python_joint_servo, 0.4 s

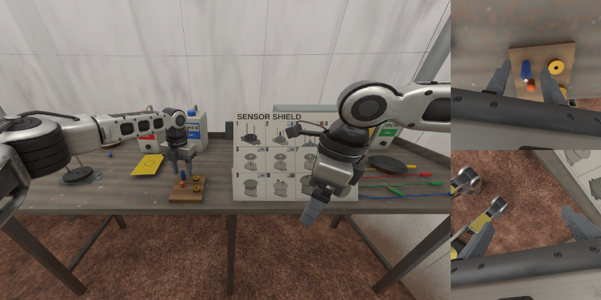R joints 124 49 -110 117 112 -81 4, 381 -169 144, 5 8 -100, 87 -50 0, 110. L joints 98 26 -105 61 102 -84 18, 575 195 52, 0 1 -100, -26 -97 0, 48. Torso joints 349. Base. Camera 131 6 399, 87 5 -48, 6 -100 0
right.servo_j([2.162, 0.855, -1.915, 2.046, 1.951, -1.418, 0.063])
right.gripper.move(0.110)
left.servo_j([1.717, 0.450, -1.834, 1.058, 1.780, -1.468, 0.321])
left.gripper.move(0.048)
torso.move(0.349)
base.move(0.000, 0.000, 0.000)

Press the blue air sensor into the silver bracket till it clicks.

left.gripper.move(0.000)
